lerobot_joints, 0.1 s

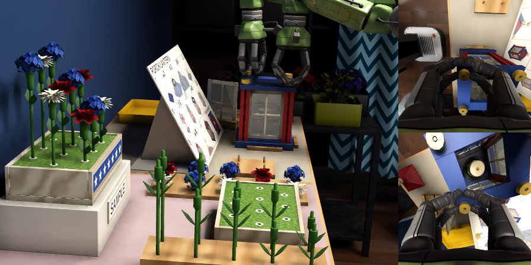R joints -14 33 47 18 138 126 78, 620 -53 201, -7 3 -100, 32 95 0, 0, tips 19 -11 143, 18 5 142, -18 17 146, -18 -17 146. L joints -17 -7 76 40 120 142 -39, 516 81 201, 1 7 -100, 100 0 1, 0, tips 18 9 144, 18 -6 142, -18 -18 146, -18 17 146. Torso joints 835. Base. Camera 620 1903 537, 8 -96 -26, -100 -9 3
{"right_j1.pos": -13.9, "right_j2.pos": 33.0, "right_j3.pos": 47.4, "right_j4.pos": 17.6, "right_j5.pos": 137.8, "right_j6.pos": 126.3, "right_j7.pos": 78.3, "right_grip.pos": 0, "right_thumb_x.pos": 18.7, "right_thumb_y.pos": -10.6, "right_thumb_z.pos": 143.3, "right_index_x.pos": 18.4, "right_index_y.pos": 4.9, "right_index_z.pos": 141.9, "right_middle_x.pos": -18.4, "right_middle_y.pos": 17.2, "right_middle_z.pos": 145.9, "right_ring_x.pos": -18.4, "right_ring_y.pos": -17.2, "right_ring_z.pos": 145.5, "left_j1.pos": -17.4, "left_j2.pos": -6.6, "left_j3.pos": 75.7, "left_j4.pos": 40.1, "left_j5.pos": 120.4, "left_j6.pos": 141.7, "left_j7.pos": -39.2, "left_grip.pos": 0, "left_thumb_x.pos": 18.4, "left_thumb_y.pos": 8.8, "left_thumb_z.pos": 143.6, "left_index_x.pos": 18.4, "left_index_y.pos": -6.1, "left_index_z.pos": 142.3, "left_middle_x.pos": -18.4, "left_middle_y.pos": -17.7, "left_middle_z.pos": 146.1, "left_ring_x.pos": -18.4, "left_ring_y.pos": 16.7, "left_ring_z.pos": 146.0, "t1.pos": 834.7, "forward.pos": 0.0, "left.pos": 0.0, "turn_left.pos": 0.0}

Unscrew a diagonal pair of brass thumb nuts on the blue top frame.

{"right_j1.pos": -14.0, "right_j2.pos": 33.8, "right_j3.pos": 50.1, "right_j4.pos": 11.9, "right_j5.pos": 137.0, "right_j6.pos": 124.3, "right_j7.pos": 50.3, "right_grip.pos": 0, "right_thumb_x.pos": 18.7, "right_thumb_y.pos": -9.7, "right_thumb_z.pos": 142.9, "right_index_x.pos": 18.4, "right_index_y.pos": 4.7, "right_index_z.pos": 141.3, "right_middle_x.pos": -18.4, "right_middle_y.pos": 5.1, "right_middle_z.pos": 141.8, "right_ring_x.pos": -18.4, "right_ring_y.pos": -6.0, "right_ring_z.pos": 141.3, "left_j1.pos": -17.5, "left_j2.pos": -4.8, "left_j3.pos": 72.0, "left_j4.pos": 43.0, "left_j5.pos": 115.2, "left_j6.pos": 149.5, "left_j7.pos": -16.2, "left_grip.pos": 0, "left_thumb_x.pos": 18.4, "left_thumb_y.pos": 8.4, "left_thumb_z.pos": 143.5, "left_index_x.pos": 18.4, "left_index_y.pos": -5.2, "left_index_z.pos": 141.6, "left_middle_x.pos": -18.4, "left_middle_y.pos": -4.8, "left_middle_z.pos": 141.6, "left_ring_x.pos": -18.4, "left_ring_y.pos": 5.5, "left_ring_z.pos": 142.1, "t1.pos": 834.8, "forward.pos": 0.0, "left.pos": -0.1, "turn_left.pos": 0.0}
